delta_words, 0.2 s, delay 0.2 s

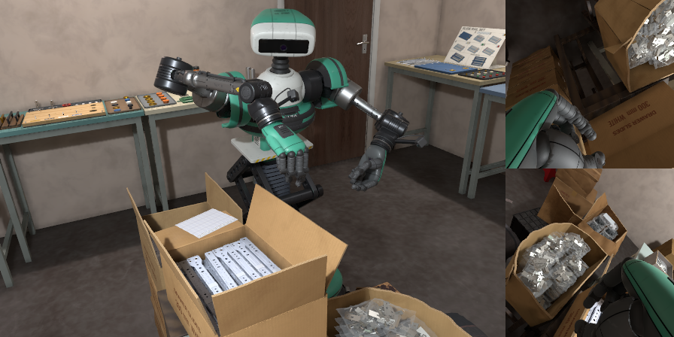R 73 417 884, 1 100 -1, 62 -1 -79, 7, tips 15 31 125, 15 62 125, 6 44 74, -10 40 66, -22 39 59. L 254 500 1026, -76 1 -65, 0 -100 -1, 7, tips 15 -31 124, 15 -62 125, 6 -44 75, -10 -40 66, -21 -39 59. Base. Camera 1483, -2 40 92, 100 5 0

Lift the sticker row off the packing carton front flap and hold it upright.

R away 1 tipaway 0 open 1t500500500i500500500m500500499r500500500l500500499 L away 1 open 1t500500500i500499500m500500500r500500500l500500500 B456515374
